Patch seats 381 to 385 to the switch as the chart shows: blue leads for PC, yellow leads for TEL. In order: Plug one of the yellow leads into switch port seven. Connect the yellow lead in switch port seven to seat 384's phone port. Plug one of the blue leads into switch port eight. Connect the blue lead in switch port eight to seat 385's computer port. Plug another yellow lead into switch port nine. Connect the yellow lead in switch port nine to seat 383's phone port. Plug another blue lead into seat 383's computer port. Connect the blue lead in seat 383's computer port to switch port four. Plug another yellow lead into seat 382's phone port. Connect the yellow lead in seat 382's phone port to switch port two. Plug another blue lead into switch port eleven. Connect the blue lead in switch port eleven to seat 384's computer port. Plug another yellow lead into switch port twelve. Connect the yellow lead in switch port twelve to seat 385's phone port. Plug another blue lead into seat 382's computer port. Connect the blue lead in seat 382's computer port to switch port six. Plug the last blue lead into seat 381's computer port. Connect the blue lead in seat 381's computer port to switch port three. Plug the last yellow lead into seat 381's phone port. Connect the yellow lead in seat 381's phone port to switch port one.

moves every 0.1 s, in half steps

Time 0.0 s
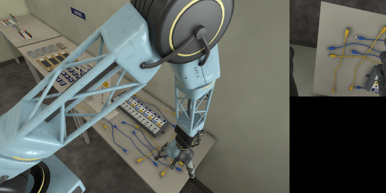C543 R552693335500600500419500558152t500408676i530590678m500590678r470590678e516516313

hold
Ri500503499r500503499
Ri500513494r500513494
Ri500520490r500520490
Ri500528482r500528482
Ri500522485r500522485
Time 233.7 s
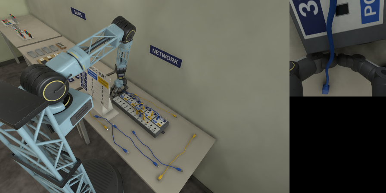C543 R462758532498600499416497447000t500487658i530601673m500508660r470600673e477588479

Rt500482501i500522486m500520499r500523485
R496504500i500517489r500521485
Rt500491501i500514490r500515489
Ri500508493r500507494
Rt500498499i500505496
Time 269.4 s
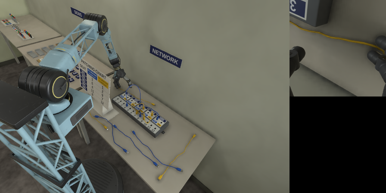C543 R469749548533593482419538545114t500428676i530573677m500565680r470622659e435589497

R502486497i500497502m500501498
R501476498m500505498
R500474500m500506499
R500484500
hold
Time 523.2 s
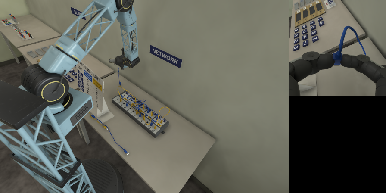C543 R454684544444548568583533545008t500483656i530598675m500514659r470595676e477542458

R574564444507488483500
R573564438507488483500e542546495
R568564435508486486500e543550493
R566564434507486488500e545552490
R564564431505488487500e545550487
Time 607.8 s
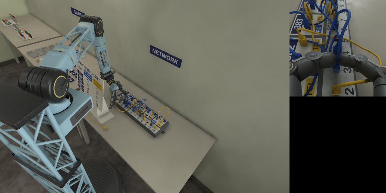C543 R474740487560551438428500431001t500486659i530625656m500510661r470625657e427593499

Rt500505499m500494499
R500500500t500503498i500499501m500494497r500499501
Rt500508494i500495504m500487492r500496503
Rt500512492i500493506m500480487r500492506
Rt500513492i500492506m500480487r500492507
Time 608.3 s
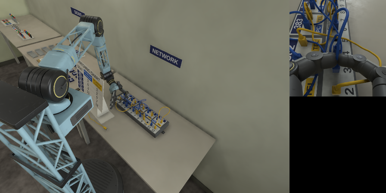C543 R474740487560551438428500431000t500488658i530620661m500508660r470619662e427593499

Ri500492506r500492506
Rt500508495i500492506m500486492r500492506
Rt500505497i500492505m500492495r500491507
Rt500502499i500492505m500495498r500499501
Ri500493504r500505496
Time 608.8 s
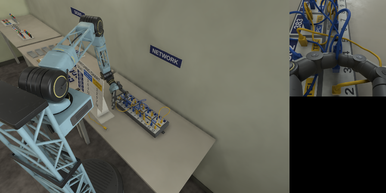C543 R474740487560551438428500431000t500488658i530608669m500508660r470609670e427593499

Ri500497502r500506496
R501502498t500504498m500494497r500505496
R503508499i500499501m500493496r500505497
R503512499t500505497i500498502m500492496r500503498
R500516500i500497502m500492495r500501499
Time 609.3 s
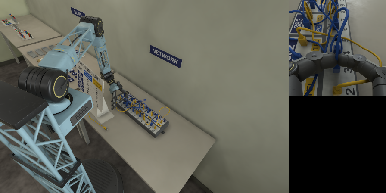C543 R475740487560551438428500431000t500488658i530605671m500508660r470613667e427594499

R500518500t500506497m500491495
R500522500m500490495
R500524500m500489495r500498501
R497522501t500506497i500501499
Rt500507497m500487495r500498501
Rr500497502
Rt500508497m500486494r500496502
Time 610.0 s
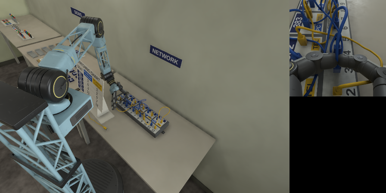C543 R475741487559551438428500431000t500488656i530604671m500509658r470609669e428594499

Ri500499501m500485494r500496502
R497514501
R497508501t500509496i500498502m500484493r500496502
R497502501t500510496i500497502m500484492r500496502
R497500501t500510495i500496502m500483491r500495503
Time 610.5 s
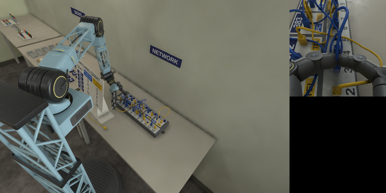C543 R475741487559552438428500431000t500488657i530602673m500508659r470603672e428593499

R497500501t500511495r500496502
Ri500496502m500482490r500496502
R500504500t500511494m500482489r500496502
R500504500i500497502r500496502
Ri500497501
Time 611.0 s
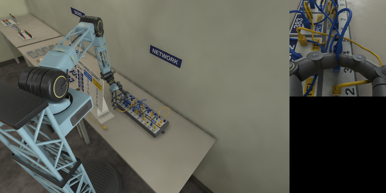C543 R475740487560551438428500431000t500489657i530597675m500507659r470597675e427593499

Rt500510494i500499500m500483490r500499500
Rt500502497i500510494m500493495r500511494
Rt500493500i500520488m500507500r500520488
Rt500488501i500525484m500514501r500526483
Rt500488501i500519487m500515501
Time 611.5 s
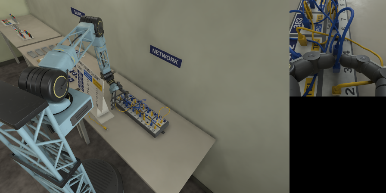C543 R475741487560551438428500431011t500482657i530617663m500516659r470617663e427593499

Rt500491501i500512491m500511501
Rm500504501r500505496
hold
Rt500498501m500499500r500501499
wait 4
Rt500501500
hold
hold
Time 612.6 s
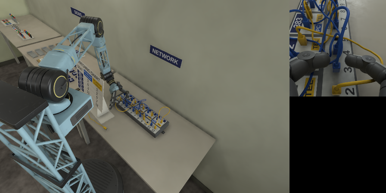C543 R475741487560551438428500431023t500475658i530625657m500522660r470625657e427594499

R498496508t500498500m500502500
R495490520t500497500
R485478545
R478466566
R475440567
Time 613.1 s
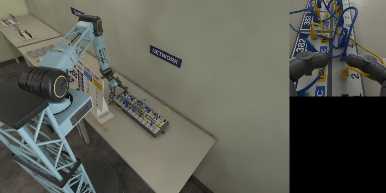C543 R471735498559551438428500431028t500473658i530625657m500524660r470625657e426592499

R478416550t500501500
R487398527t500501500
R495394509504500498500
R503396495516502493500e495388469
R507400483526504487500e491380460
